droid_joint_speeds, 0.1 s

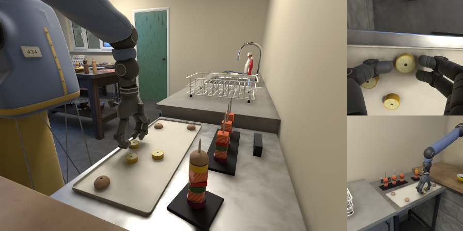R joints 111 32 -122 122 -63 4 94, 626 -129 24, 0 2 -100, 13 99 2, 42, tips 0 -33 158, 15 31 160, -15 31 160. Torso joints 657. Camera 917 -664 340, -24 91 -34, 97 25 1

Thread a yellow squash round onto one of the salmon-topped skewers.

[-0.07, -0.01, -0.02, -0.02, 0.02, -0.07, -0.02, 0.73, 0.000, 0.000, 0.000, 0.000, 0.000, 0.000, 0.000, 0.000, 0.000, 0.000]
